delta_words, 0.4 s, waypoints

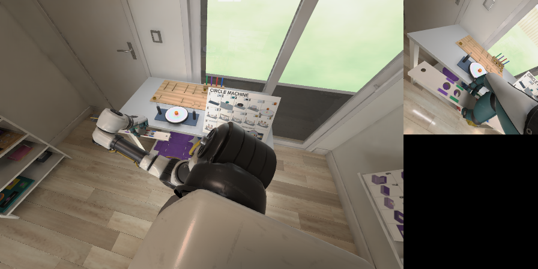R -321 557 439, 1 100 0, 18 0 98, 34, tips 15 20 124, 25 69 126, 6 69 126, -10 43 56, -22 42 51. Base. Head -67 53. Camera 1549, 0 80 60, 100 0 0

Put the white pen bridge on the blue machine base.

R left 31 down 7 away 5 tipaway 0 close 15t503527493i497487496m499488495r500500500l500500500 B500500500 E500500
